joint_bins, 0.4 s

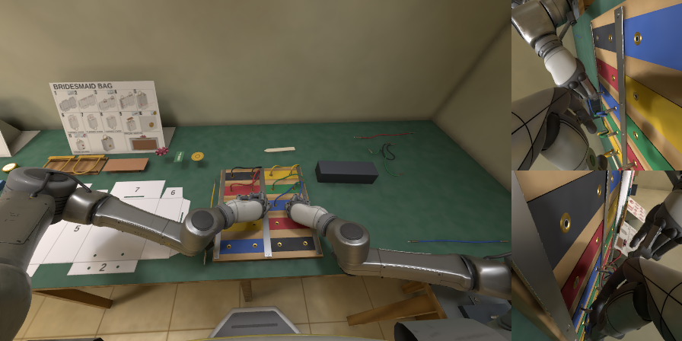R joints 19 59 -73 126 -40 -43 19, 495 -169 46, 86 -17 -48, 20 98 0, 0, tips 19 45 123, 20 61 124, 7 48 68, -11 47 61. L joints 57 45 -105 125 -34 -50 30, 491 -12 82, 87 -13 -48, 15 99 0, 20, tips 16 -26 123, 17 -76 124, 7 -47 80, -11 -43 71. Torso joints 733. Base. Head -2 49. Camera 132 -4 629, 66 -3 -75, -4 -100 0

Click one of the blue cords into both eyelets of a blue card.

128 128 128 128 128 128 128 0 131 144 117 132 114 116 128 128 128 128 128 128 128 128 128 128 128 128 128 50 128 128 128 128 128 128 128 128 128 128 128 128 128 128 128 128 128 128
